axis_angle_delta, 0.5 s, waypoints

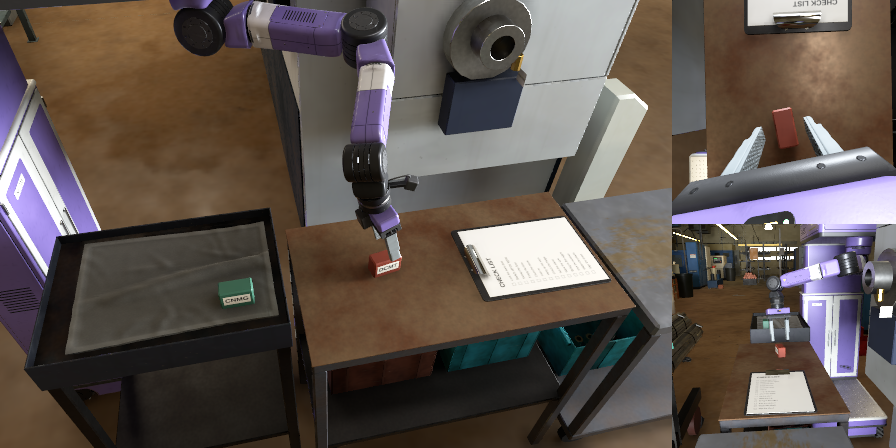R 643 -481 90, 25 5 -97, 20 -98 0, 63. Camera 362 -1232 938, 15 69 -70, 98 -21 1

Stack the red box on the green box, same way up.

position: 0.0 0.0 -5.5; rotation: 0.06 0.02 -1.00 1.3
